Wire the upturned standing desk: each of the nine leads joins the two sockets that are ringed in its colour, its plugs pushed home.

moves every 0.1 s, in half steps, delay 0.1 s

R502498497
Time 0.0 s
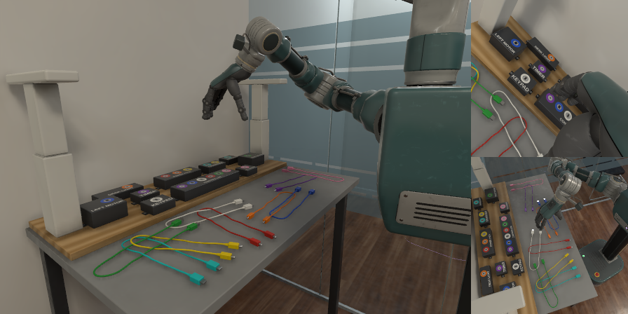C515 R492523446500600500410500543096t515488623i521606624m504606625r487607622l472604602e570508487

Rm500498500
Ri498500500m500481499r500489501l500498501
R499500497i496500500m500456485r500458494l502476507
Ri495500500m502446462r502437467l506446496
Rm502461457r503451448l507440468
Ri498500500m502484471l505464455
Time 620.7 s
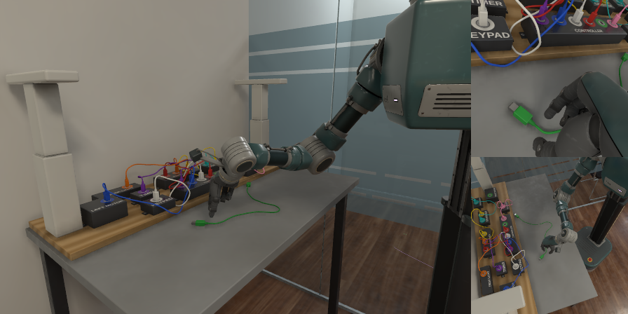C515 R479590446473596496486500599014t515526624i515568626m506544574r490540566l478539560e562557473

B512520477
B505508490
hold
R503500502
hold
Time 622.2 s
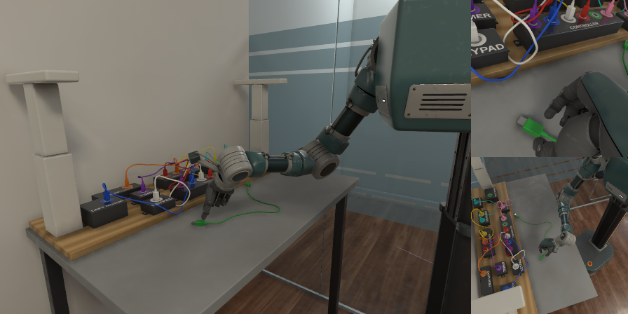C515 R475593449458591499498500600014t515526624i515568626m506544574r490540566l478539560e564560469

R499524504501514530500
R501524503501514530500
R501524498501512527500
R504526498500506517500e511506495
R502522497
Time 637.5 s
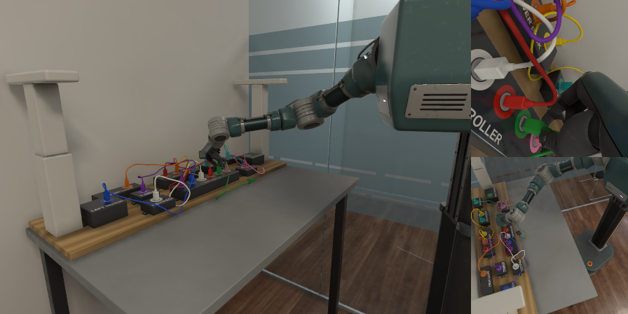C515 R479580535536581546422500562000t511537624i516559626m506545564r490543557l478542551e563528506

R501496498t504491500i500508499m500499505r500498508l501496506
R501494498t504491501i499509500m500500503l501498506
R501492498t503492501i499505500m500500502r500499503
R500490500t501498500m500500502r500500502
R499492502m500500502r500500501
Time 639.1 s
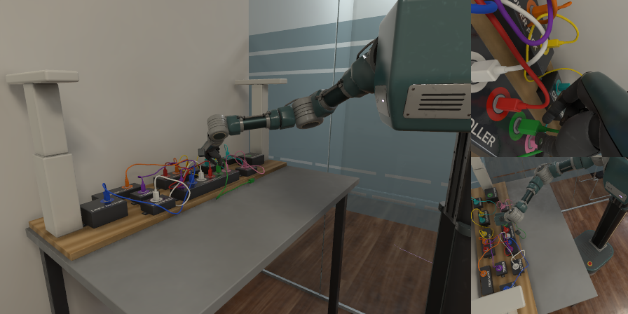C515 R478579536536581546421500562003t515534624i516559626m507544574r490540566l479539559e563527506

Rt500504500i500495500
Rt500505500i500495500
Rt500501499
Rt501508497i502491497m500500499r500500499l500500499
Rt502515495i503485494m500500497r500500497l500500498
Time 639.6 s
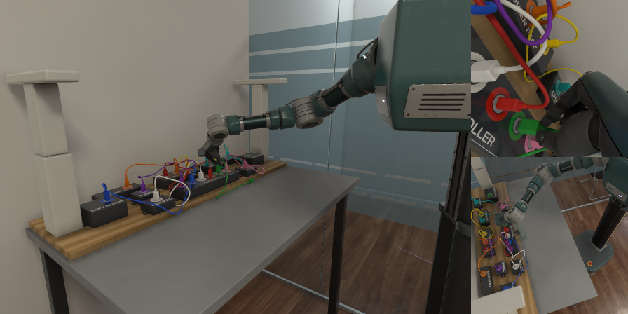C515 R478579536536581546421500562000t515536625i516555626m507544574r490540566l479539559e563527506

Rl501500497
Rt501510498i501491497m500500497r500500497
Rm500500497r500500497l501501497
R506506495m500500497r500500497
R510514492m500500497r500500497l500500498
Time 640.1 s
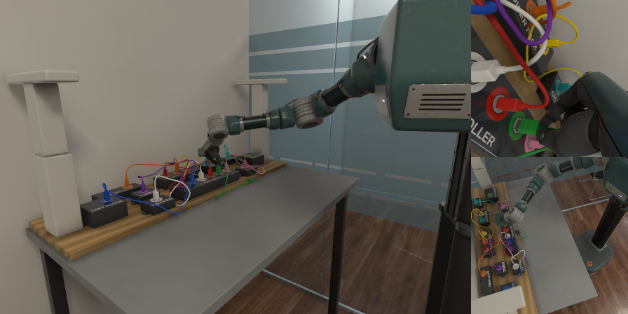C515 R478579535536581546421500562000t515538625i516554626m507544570r490540561l479539555e563527506

R513520492t501511497i502488496m500500497r500501497l500500498
R514524490t502513496i503486495m500500497l500501498
R515530493t502514495i503483494m500500497r500501498
R516532494t502516494i503481493m500500497l500501499
R515530493t502516494i503478492m500501498r499501498l500501499
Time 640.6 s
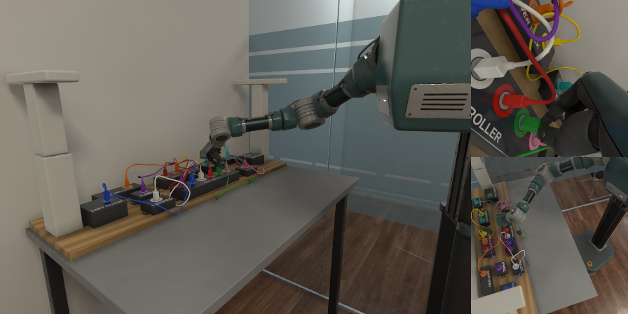C515 R479580534535581547421498562000t514540624i516556627m507544565r490541558l479540552e564528506

R517528490498500496500t503517494i504477491l500501499
R514530490m500501499r500501499
R511532491i501475490r500502499
hold
R512528496
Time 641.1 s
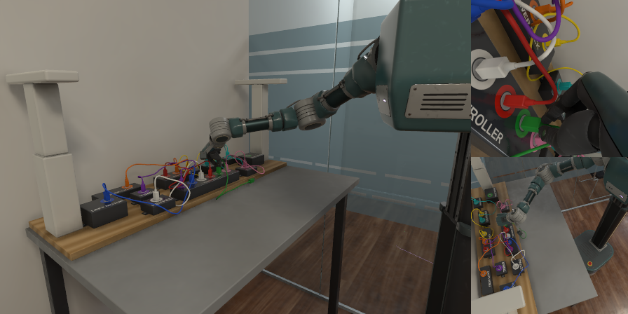C515 R479580534534581548421497562000t514542624i516558627m507545563r490543556l478542551e564528506

R511524498
R510520500
R507516500
R506514502
R506512502
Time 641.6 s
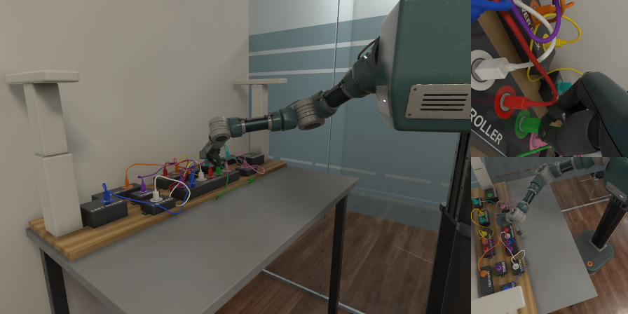C515 R479580534535581547421498562000t514541624i516557627m507545563r490543556l478542551e564528506

hold
R507514500
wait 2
R506510499t502509496i502486495m500499502r500499502l500500501
R504506498t501494499i499503498m500499506r500498505l501498505
R502500497t501483500i499515499m500498508r500496507e496492502
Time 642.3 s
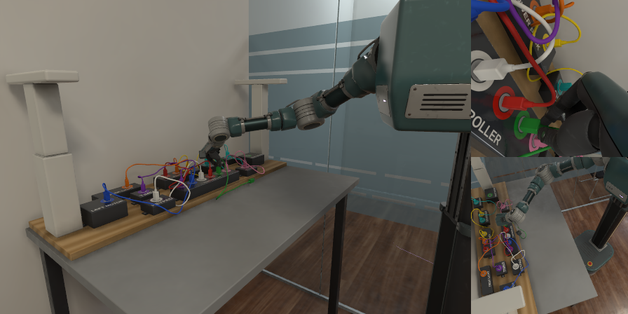C515 R479580535535581547421499562000t514539624i517556627m507544564r490543557l478541552e563528506

R501492496t501482500i499517499m500500506r500498507l501498506
R497480493i499517499
R495466489t500495500i499506500m500500502r500500502l500500502
R491442482i499500500m500500503r500500501l500500501
R489422478t500501500r500500501
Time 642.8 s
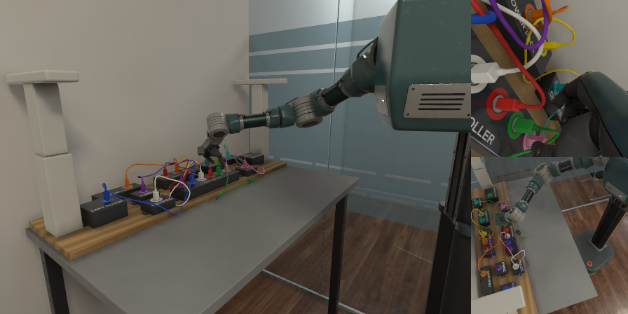C515 R478577534536581546421500562023t515521624i515574625m507544572r490540565l479539559e563526507

R500420486495500504500
R521434498488502506500i501499500
R552458517480502511500
R573482529474502513500i500499500
R586500538470502515500e606474547
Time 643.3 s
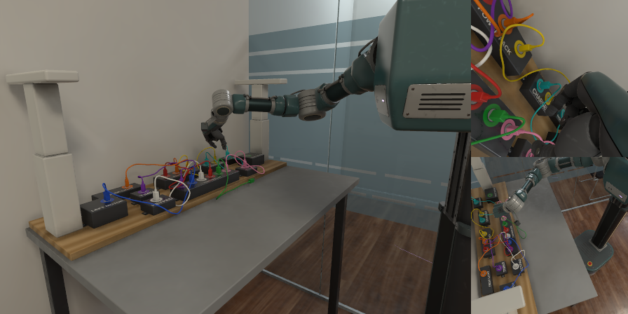C515 R483560533531587538421501562021t515522624i515572625m507544574r490540566l479539559e567521512

R590508538469502517500
R593518538469502517500
R591530537469502517500
R591542537469502517500
R590550538469502517500
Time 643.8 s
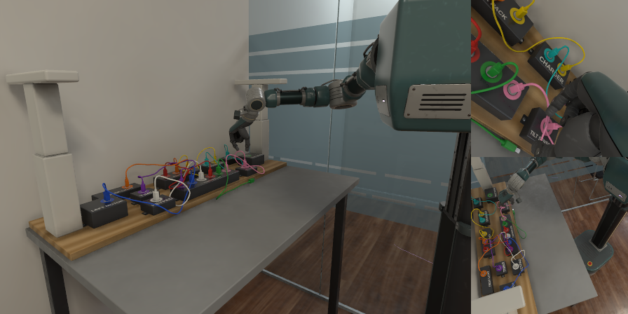C515 R506566542518598511422507562021t515522624i515572625m507544574r490540566l479539559e597512521

R590558538469502517500
R584560534471502517500
R565560526479502512500
R543554518486502510500
R523546506
